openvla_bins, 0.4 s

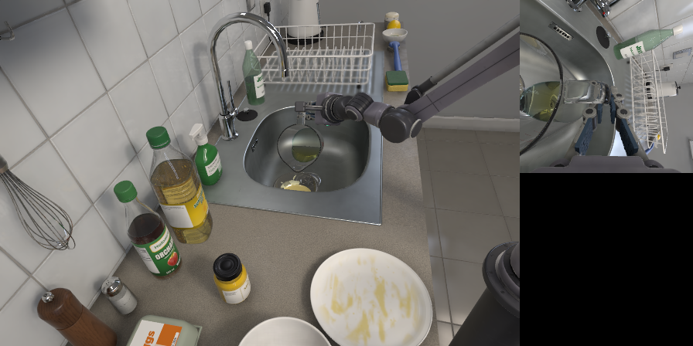R 127 -175 919, -38 -13 92, 6 -99 -12, 9. Camera 1479, -12 -75 -65

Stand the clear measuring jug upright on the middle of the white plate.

125 136 66 76 114 132 0
